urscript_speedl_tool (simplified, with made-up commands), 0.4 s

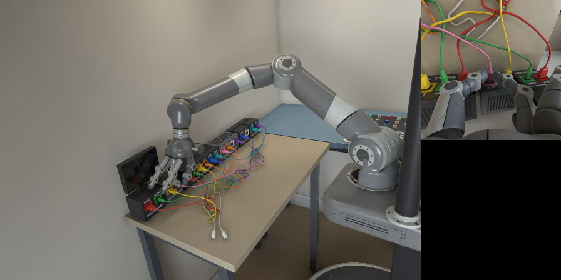R -184 583 993, -14 97 -18, -57 -22 -79, 9, tips 0 -19 175, 30 126 155, 0 13 177, -30 126 155. Base. Camera 653, -5 40 92, 99 13 0

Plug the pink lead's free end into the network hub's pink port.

speedl(in_tool([0.045, 0.003, 0.015, 0.18, 0.05, -0.18]), a=5)
rq_move(235)
set_thumb([0.000, -0.002, 0.000])
set_index([0.000, 0.000, 0.000])
set_middle([0.000, 0.003, 0.000])
set_ring([0.000, 0.000, 0.000])
set_base([0.000, 0.000, 0.000])
